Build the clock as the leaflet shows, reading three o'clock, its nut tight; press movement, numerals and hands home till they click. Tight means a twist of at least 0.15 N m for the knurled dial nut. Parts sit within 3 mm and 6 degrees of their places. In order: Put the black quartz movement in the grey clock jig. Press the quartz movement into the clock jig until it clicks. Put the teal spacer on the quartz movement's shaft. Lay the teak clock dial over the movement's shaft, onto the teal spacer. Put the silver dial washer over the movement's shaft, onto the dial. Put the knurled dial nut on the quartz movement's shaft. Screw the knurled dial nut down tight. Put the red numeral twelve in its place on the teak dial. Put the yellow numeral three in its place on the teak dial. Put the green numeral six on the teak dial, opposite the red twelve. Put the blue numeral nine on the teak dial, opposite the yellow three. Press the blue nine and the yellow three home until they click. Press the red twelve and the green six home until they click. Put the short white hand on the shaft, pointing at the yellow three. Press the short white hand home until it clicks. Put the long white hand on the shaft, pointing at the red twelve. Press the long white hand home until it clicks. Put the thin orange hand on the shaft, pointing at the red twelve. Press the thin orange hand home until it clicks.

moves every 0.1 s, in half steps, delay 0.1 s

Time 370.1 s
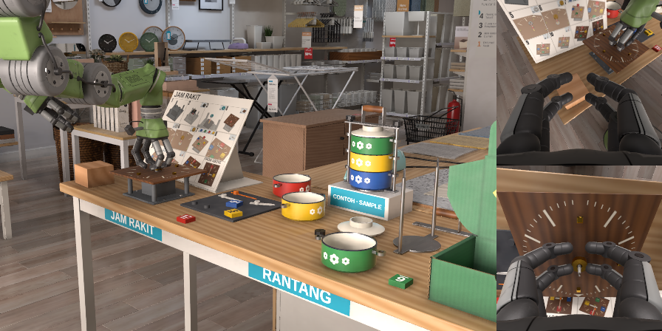C513 R434596666500600500430500571016t518484631i518516631m482517631r482483631e409529592 L369567695578562514517500402021t518518647i518482647m482482647r482518647e310540611

R495502514499610502500m500495498
R499504514500612500500
R502502514502612501500m500495498r500505499
R505502514502610501500
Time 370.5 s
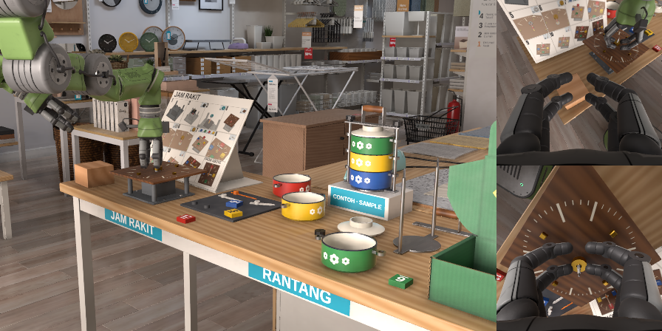C513 R433596669500600500506500600016t518484631i518516631m482517631r482482631e409524596 L369567695578562514517500402021t518518647i518482647m482482647r482518647e310540611

R509502511500610500500
R512502511500612500500m500495498r500506499
R514502508502612501500r500506498
R516502505503610500500r500507498
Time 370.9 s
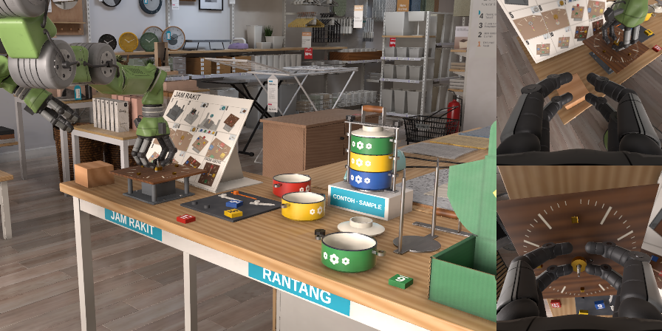C513 R435596672500600499578500562016t518484631i518516631m482516631r482482631e411518601 L369567695578562514517500402021t518518647i518482647m482482647r482518647e310540611

R516502502501610498500m500494498
R517502500500612500500
R518502496502610501500r500507498
R516502492503612500500r500508498
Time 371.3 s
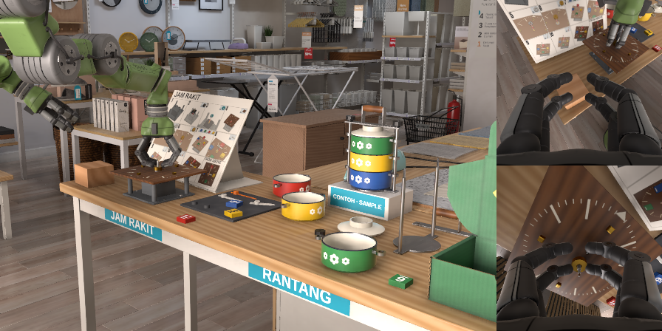C513 R438596673500600499599500484016t518484631i518516631m482517631r482482631e413513603 L369567695578562514517500402021t518518647i518482647m482482647r482518647e310540611

R515502489501612498500
R513504489500596500500r500508497
R510504490500574500500
R507504493500546500500m500493497r500508497
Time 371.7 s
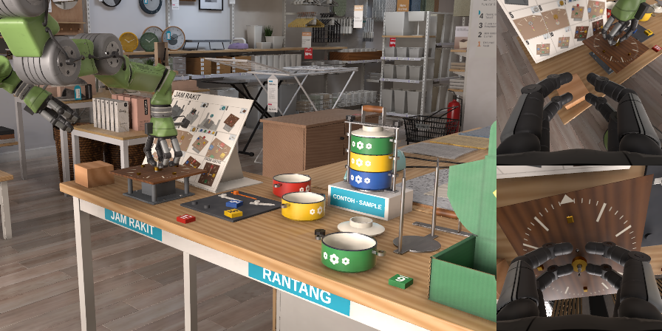C513 R441596671500600500558500418016t518484631i518516631m482517631r482483631e414513602 L369567695578562514517500402021t518518647i518482647m482482647r482518647e310540611

hold
R504502498501504498500
Rm500492497r500508497e496552492
Re497552493
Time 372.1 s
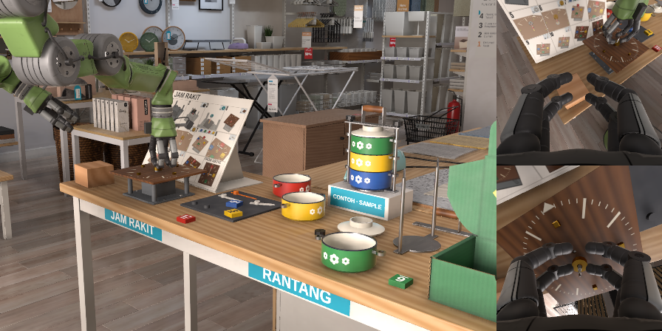C513 R441596670500600500539500408016t518484631i518516631m482517631r482483631e415514601 L369567695578562514517500402021t518518647i518482647m482482647r482518647e310540611

Rr500508496
Rm500491497
Rt500499500i500501500m500492497
Rt500493500i500506500m500498497r500502497e502508504
Rt500491500i500509500m500502498r500498497e500514503
Rm500504498r500496497
Rm500505499r500495499
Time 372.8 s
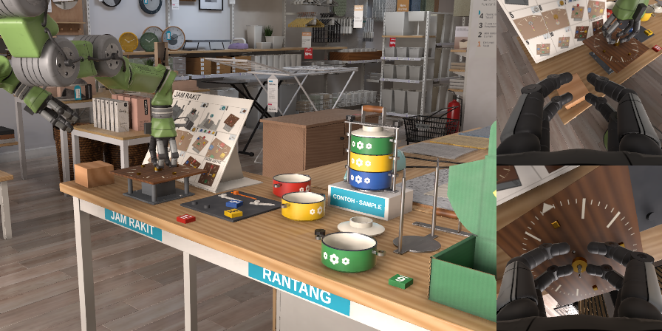C513 R441597670500600500539500408026t518478631i518521631m482518629r482483629e414515601 L369567695578562514517500402021t518518647i518482647m482482647r482518647e310540611

R500498497m500506501r500494502
Rm500504502
Rm500503502r500497502
hold
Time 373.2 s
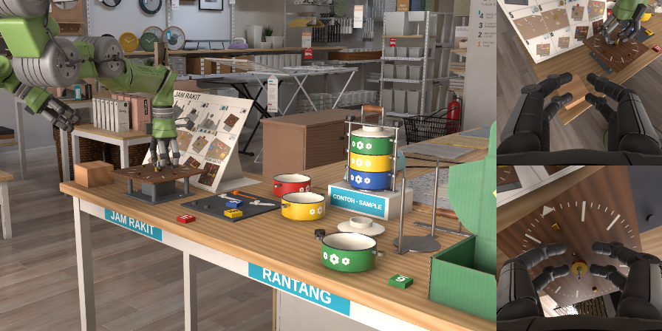C513 R442597671500600500539500408034t518475631i518525631m482524630r482477630e414515600 L369567695578562514517500402021t518518647i518482647m482482647r482518647e310540611

hold
hold
R498498499500486500500
R496498502500462500500
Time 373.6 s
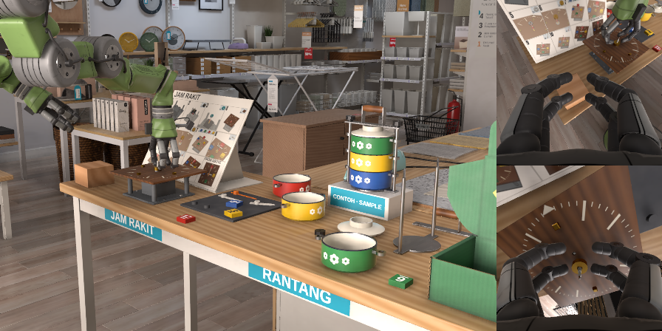C513 R442597671500600500541500409034t518475631i518525631m482525631r482475630e414515600 L369567695578562514517500402021t518518647i518482647m482482647r482518647e310540611

R494498505500434500500
R490498507500408500500
R487498508500394500500
R484498505500390500500
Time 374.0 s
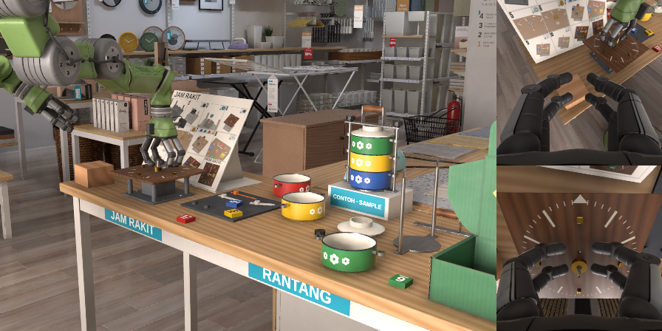C513 R440597673500600500583500444034t518475631i518525631m482525631r482475630e414516602 L369567695578562514517500402021t518518647i518482647m482482647r482518647e310540611

R483498500500390500500
R482500497500388500500
R485500494502388501500
R484498491502390501500
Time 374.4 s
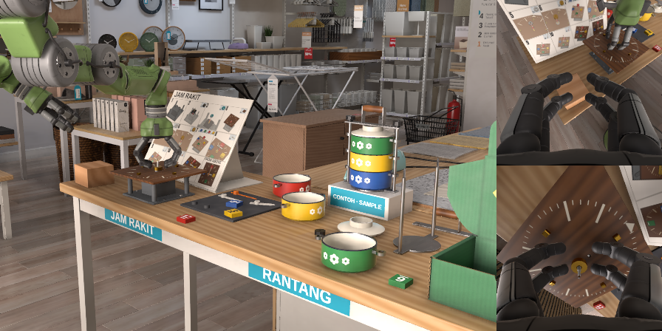C513 R436597673500600500597500524034t518475631i518525631m482525631r482475630e412519601 L369567695578562514517500402021t518518647i518482647m482482647r482518647e310540611

R487498488500390500500
R489498485500390500500
R492498484500390500500
R494500481500388500500
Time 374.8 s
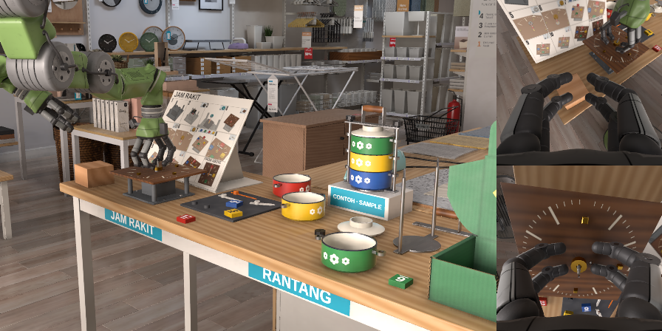C513 R434597671500600500547500588034t518475631i518525631m482525631r482475630e410523598 L369567695578562514517500402021t518518647i518482647m482482647r482518647e310540611

R497500480500388500500
R501500481500390500500
R506498482500390500500
R507498483500390500500
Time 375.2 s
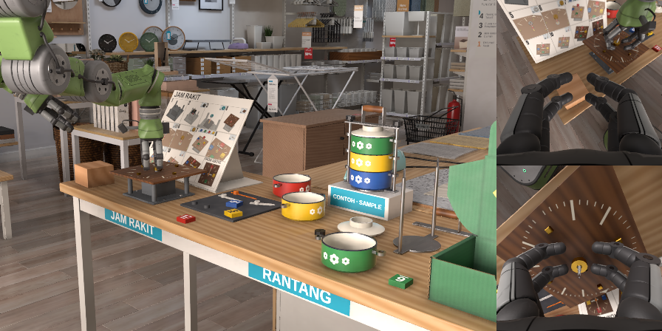C513 R433597667500600500466500594034t518475631i518525631m482525631r482475630e409528594 L369567695578562514517500402021t518518647i518482647m482482647r482518647e310540611

R511500485500388500500
R514498488500388500500
R515498489500390500500
R515498493500390500500
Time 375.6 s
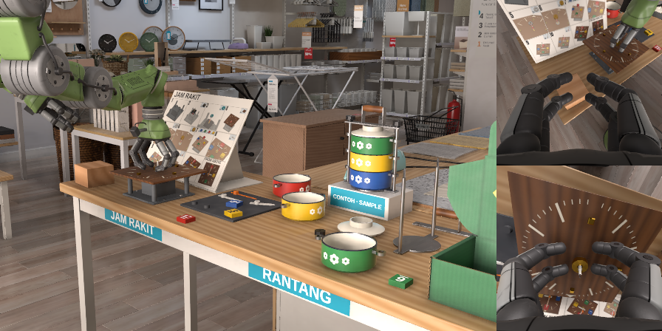C513 R436597665500600500407500538034t518475631i518525631m482525631r482475630e409532592 L369567695578562514517500402021t518518647i518482647m482482647r482518647e310540611

R517500497500388500500
R517498500501390498500
R515498503501390498500
R513498507500388500500
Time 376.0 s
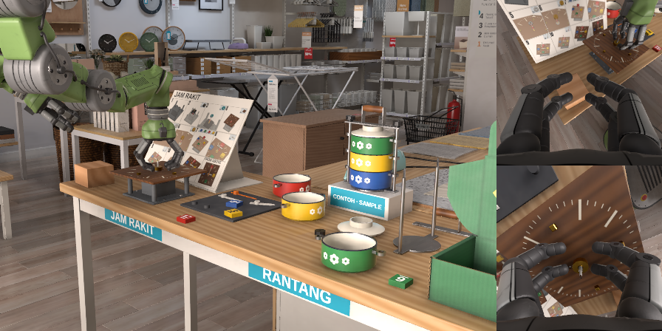C513 R440597665500600500410500457034t518475631i518525631m482525631r482475630e411533592 L369567695578562514517500402021t518518647i518482647m482482647r482518647e310540611

R510498510500388500500
R509498511501388498500
R506500512501404498500
R503498510500426500500
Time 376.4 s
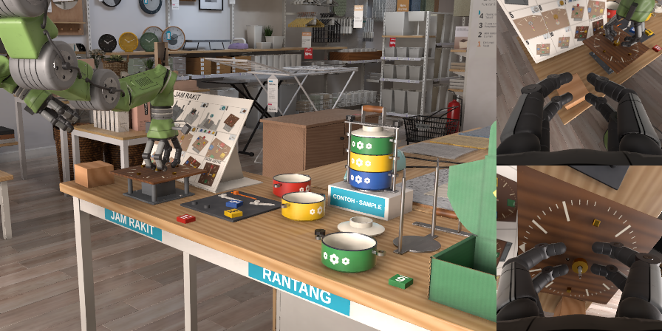C513 R442597668500600500471500404034t518475631i518525631m482525631r482475630e413533595 L369567695578562514517500402021t518518647i518482647m482482647r482518647e310540611

R499498504500454500500
Re500528500
R500498497
Re501530498
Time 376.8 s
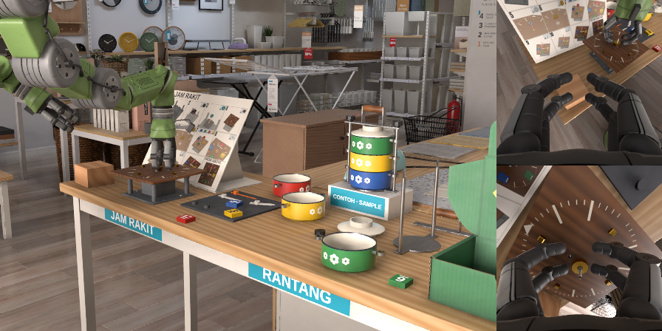C513 R442597669500600500498500400034t518475631i518525631m482525631r482475630e413532597 L369567695578562514517500402021t518518647i518482647m482482647r482518647e310540611

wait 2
Rt500502500i500499500m500499500
Rt500506500i500495500m500495500r500505500
hold
Ri500495500m500495500r500505500
Rt500502500i500495500m500495500r500505500
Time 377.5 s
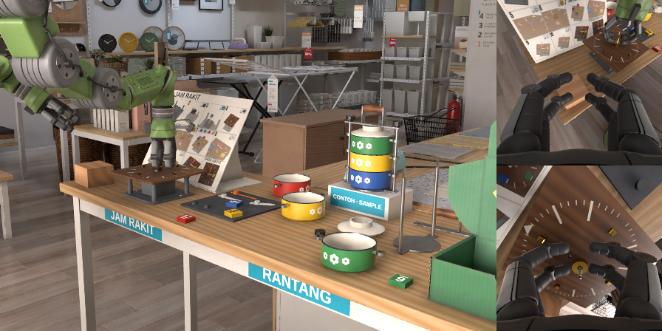C513 R442597669500600500498500400025t518480631i518521631m482521631r482479630e413532597 L369567695578562514517500402021t518518647i518482647m482482647r482518647e310540611

Ri500496500r500504500
Rt500502500i500497500m500501500
Rt500501499i500496498m500495498r500504498
Rt500501498i500496497m500494497r500506497
Rt500502498i500495498m500492497r500507497
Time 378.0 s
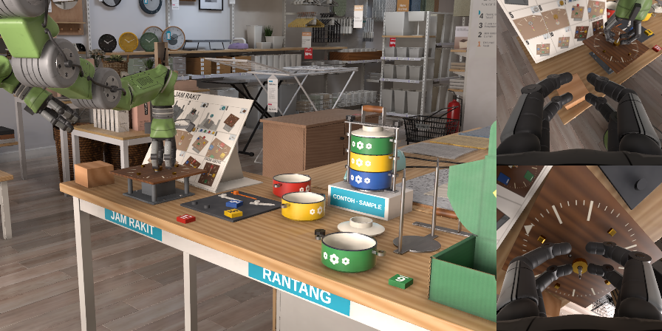C513 R442597669500600500498500400017t518483631i518516630m482520631r482482631e413532597 L369567695578562514517500402021t518518647i518482647m482482647r482518647e310540611

hold
Rt500501500
hold
R499500494500514500500
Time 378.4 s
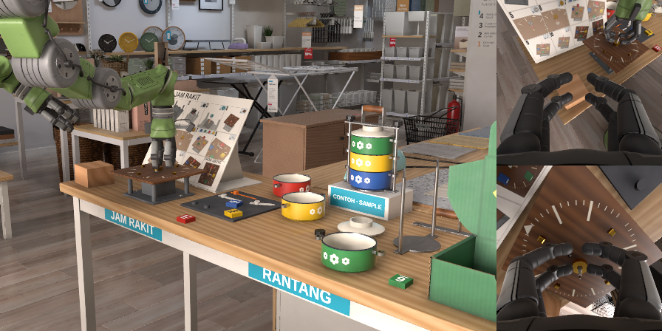C513 R442597669500600500498500400011t518484629i518511628m482519631r482482630e413532597 L369567695578562514517500402021t518518647i518482647m482482647r482518647e310540611

R499500492500538500500
R497500488500568500500t500500501i500505502m500497500r500502500
R495500484500596500500
R490500483500612500500t500500501i500504502m500496500r500502500
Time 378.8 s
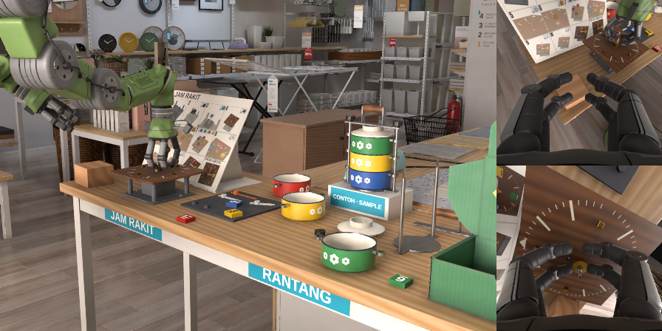C513 R442597667500600500462500408013t518484630i518513629m482519631r482483631e413533596 L369567695578562514517500402021t518518647i518482647m482482647r482518647e310540611

R486500485500616500500r500502500
R484502488500616500500m500496500
R483502493498618499500m500495499
R482502497498616499500
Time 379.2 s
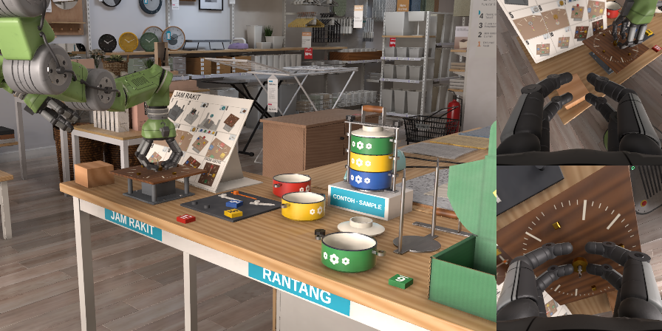C513 R439596664500600501405500469016t518484630i518516630m482518631r482483631e411533592 L369567695578562514517500402021t518518647i518482647m482482647r482518647e310540611

R483502500500616500500r500503499
R485502504499618502500m500495499
R485502507499618502500
R487502511500616500500
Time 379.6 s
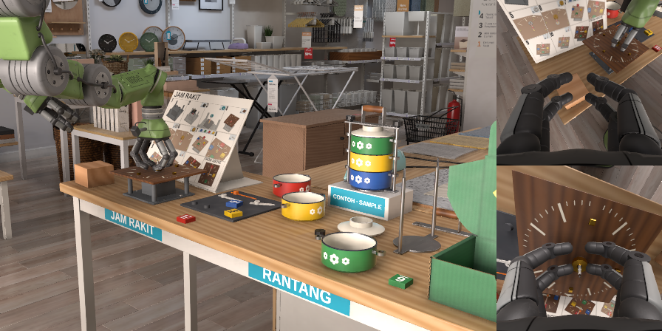C513 R435596665500600500415500553016t518484630i518516630m482517631r482483631e409530592 L369567695578562514517500402021t518518647i518482647m482482647r482518647e310540611

R491502513500616500500m500495498r500504499
R495502514500618500500m500495498
R499502514500616500500
R501502513502600501500r500505498
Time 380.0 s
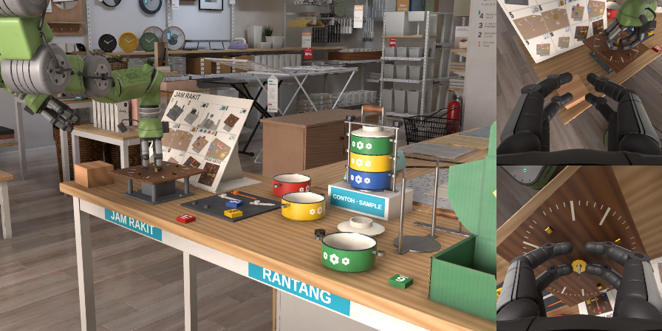C513 R433596668501600500487500599016t518484630i518516630m482517631r482482631e409526595 L369567695578562514517500402021t518518647i518482647m482482647r482518647e310540611

R503502510502578501500m500495498
R502502504502548501500r500506498
R502502501500520500500
R501502498r500507498
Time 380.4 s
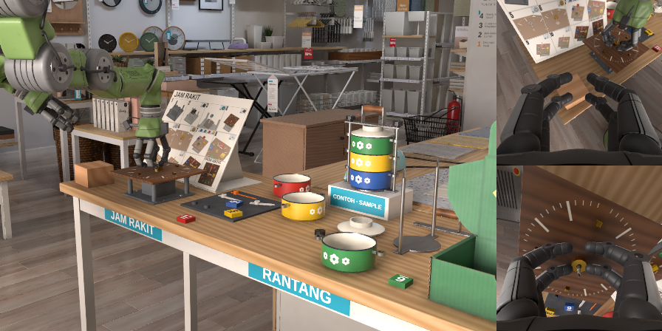C513 R433596670500600500535500594016t518484630i518516630m482517631r482482631e409522597 L369567695578562514517500402021t518518647i518482647m482482647r482518647e310540611

hold
Rr500506498
R501502498502512501500t500501499i500497499r500505498
R503502502502530501500t500506497i500491496m500489495r500511495
R505502504500554500500t500510494i500484491m500483490r500518490
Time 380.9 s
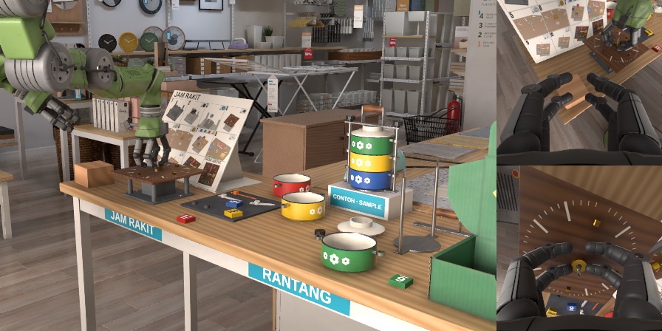C513 R433596671500600500539500592015t518484630i518515630m482517631r482482631e410521598 L369567695578562514517500402021t518518647i518482647m482482647r482518647e310540611

R508502506500576500500t500511494i500483490m500479487r500522487
R508502506500578500500t500506497i500491494m500480488r500520488
R508502503500562500500t500494505i500510506m500497500r500504500
R504502501502538501500r500505500
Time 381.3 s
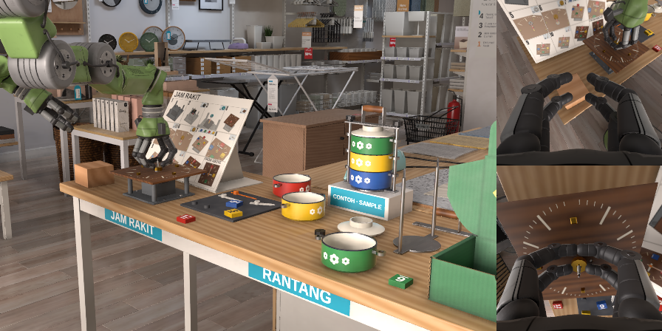C513 R435597672500600500578500563000t518492626i518504625m482516631r482482631e411518600 L369567695578562514517500402021t518518647i518482647m482482647r482518647e310540611

R503502500502516501500m500497499r500506499
Rm500496499
Rr500507498
R501502498500500500500m500495498r500508498
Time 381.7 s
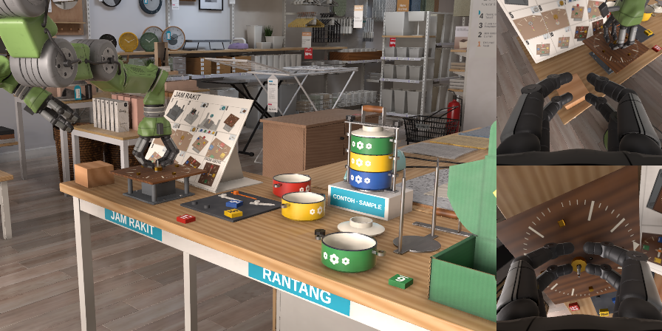C513 R435596673500600500587500548012t518486631i518514631m482517631r482482632e411517601 L369567695578562514517500402021t518518647i518482647m482482647r482518647e310540611

R501502498500508500500r500509497
R503502500500522500500m500494498
R507502500500542500500r500510497
R510502500502558501500m500493497r500510496
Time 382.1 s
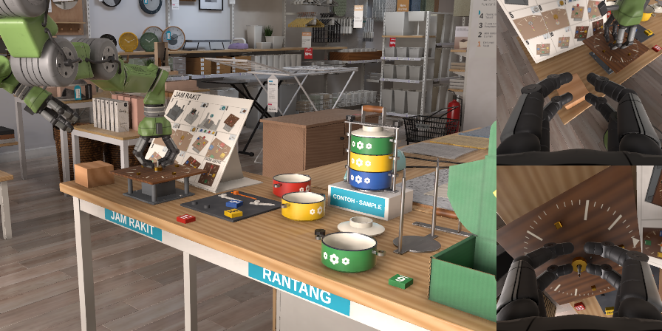C513 R436596673500600499593500538012t518486631i518514631m482517632r482482632e412516602 L369567695578562514517500402021t518518647i518482647m482482647r482518647e310540611

R510504500502558501500m500492497r500511496
R508504499500546500500m500491496r500512495
R506504499500528500500r500512495
R504504498501512498500m500490496r500512495
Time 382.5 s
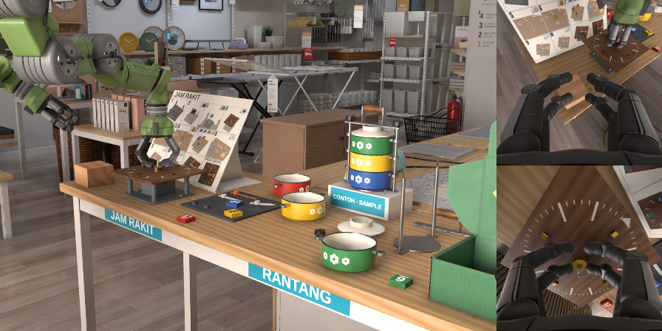C513 R437596673500600500600500501012t518486631i518514631m482517632r482483632e413513603 L369567695578562514517500402021t518518647i518482647m482482647r482518647e310540611

Rm500490496r500513495
Rm500489495r500513494
Rr500514494
R504502498500508500500m500488495
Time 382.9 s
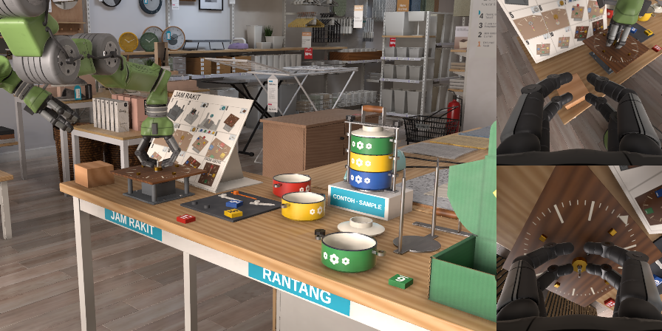C513 R437596673500600500600500498012t518486631i518514631m482517632r482483632e413513603 L369567695578562514517500402021t518518647i518482647m482482647r482518647e310540611

R505502496500522500500m500488494r500515493
R508504496502540501500m500487494
R511504495502556501500
R511504495500558500500m500487494r500515492
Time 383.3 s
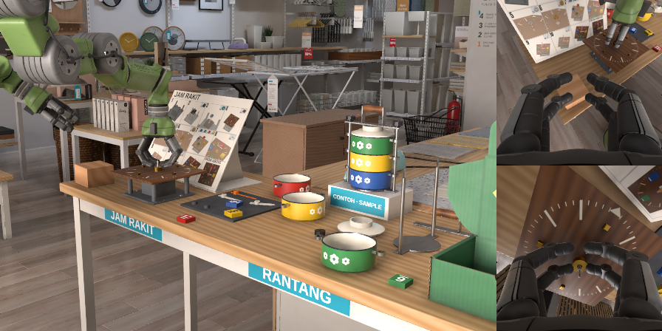C513 R438596673500600500597500476012t518486631i518514631m482517632r482483632e413513603 L369567695578562514517500402021t518518647i518482647m482482647r482518647e310540611

R509504494500548500500m500486493r500516492
R506504495501530498500
Rm500485493r500517491
hold
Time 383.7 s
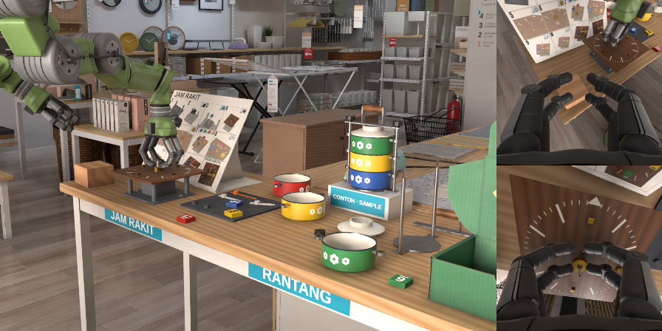C513 R440596673500600500586500449012t518486631i518514631m482517632r482483632e414513603 L369567695578562514517500402021t518518647i518482647m482482647r482518647e310540611

Rm500484492e497554493
Rr500518490
Rm500483492
Rm500483491
R502504497500508500500m500482491r500519489
R504504495500520500500
R505504494500528500500m500481490
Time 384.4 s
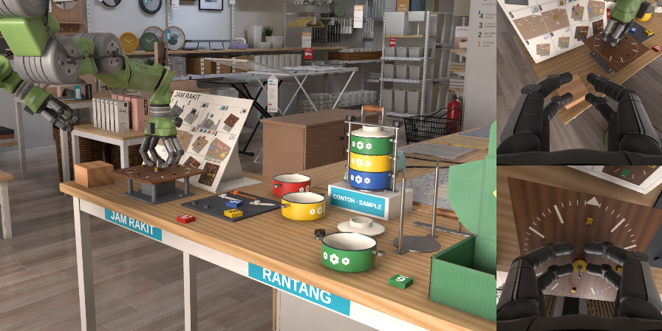C513 R440596673500600500584500446012t518486631i518514631m482517632r482483632e414513603 L369567695578562514517500402021t518518647i518482647m482482647r482518647e310540611

R505504494500528500500r500520488
R503504492500522500500m500480489
R500504493r500521487
Rm500479488
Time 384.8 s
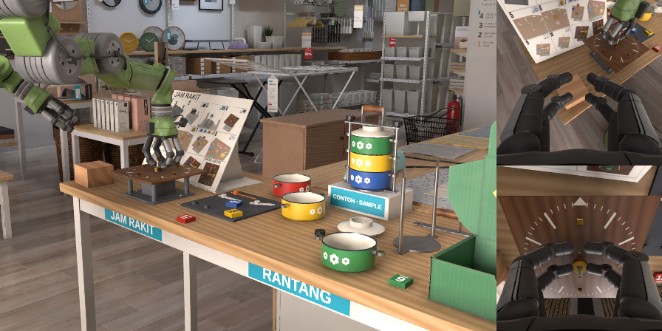C513 R441596673500600500574500433012t518486631i518514631m482518632r482483632e414513603 L369568695578562514517500402021t518518647i518482647m482482647r482518647e310540611

hold
Rt500499500i500501500m500479487r500521486
R498504496500498500500t500498500i500502500
R498504499500490500500
R500504500500488500500m500479486
Rr500521486e500516497
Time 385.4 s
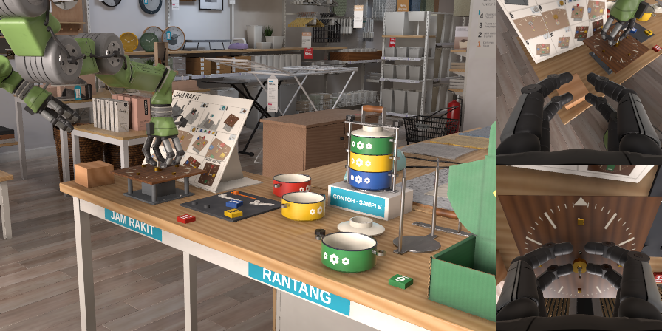C513 R441596673500600500576500435015t518484631i518516631m482518632r482483632e414513603 L369567695578562514517500402021t518518647i518482647m482482647r482518647e310540611

Rr500521486
Rm500479485r500521485
Rr500520485
Rt500494500i500506500m500484487r500515487
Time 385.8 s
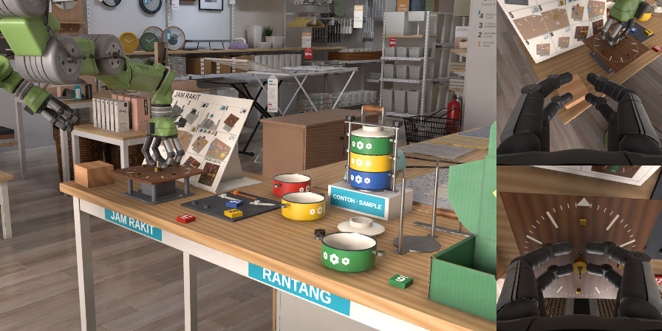C513 R441596673500600499577500437016t518484631i518516631m482518631r482483631e414514603 L369567695578562514517500402021t518518647i518482647m482482647r482518647e310540611

Rt500492500i500508500m500487488r500511488
Rm500489489r500510489
Ri500504500m500490491r500509491
Rm500491492r500509493
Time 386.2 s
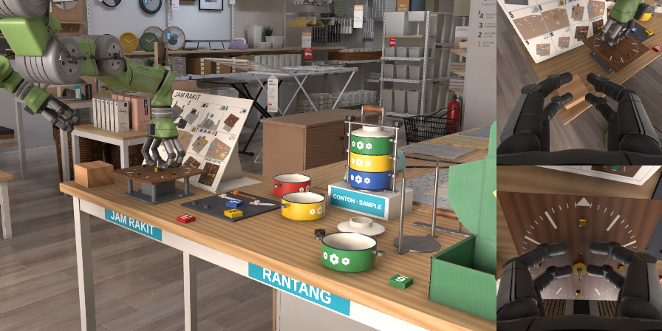C513 R441597673500600499578500437030t518477631i518523631m482518628r482482627e414514603 L369568695578562514517500402021t518518647i518482647m482482647r482518647e310540611

Rm500492494r500508495
Rm500493495r500507496
Rm500494496r500506497
Rm500495497r500505498
Rm500496498r500504499
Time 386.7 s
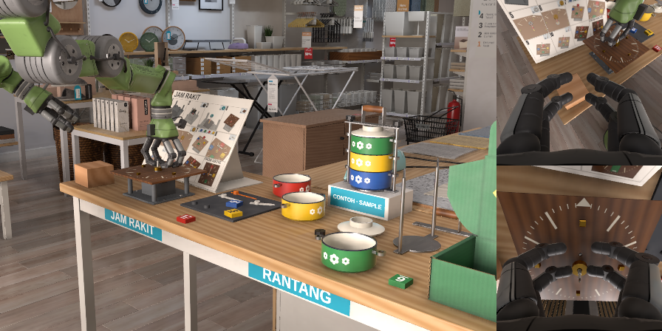C513 R441597673500600500578500437032t518476631i518524631m482518627r482482627e414514603 L369567695578562514517500402021t518518647i518482647m482482647r482518647e310540611

Rm500497499r500503499
Rm500506504r500495503
R498500496m500509505r500492505
Rm500508504r500492504
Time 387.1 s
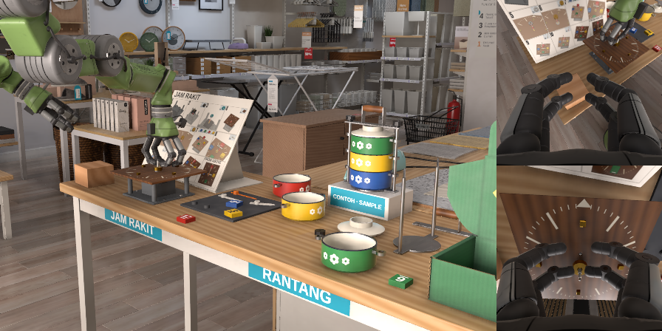C513 R441597673500600500578500437032t518476631i518524631m482516626r482484626e414514603 L369567695578562514517500402021t518518647i518482647m482482647r482518647e310540611

Rm500505502
hold
hold
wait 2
R500490497
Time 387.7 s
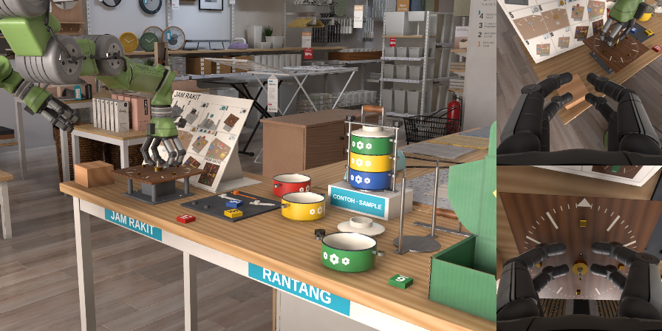C513 R441597673500600500578500437032t518476631i518524631m482524630r482476630e414514603 L369567695578562514517500402021t518518647i518482647m482482647r482518647e310540611

R500478497
R500454497
R499436494
R500438497
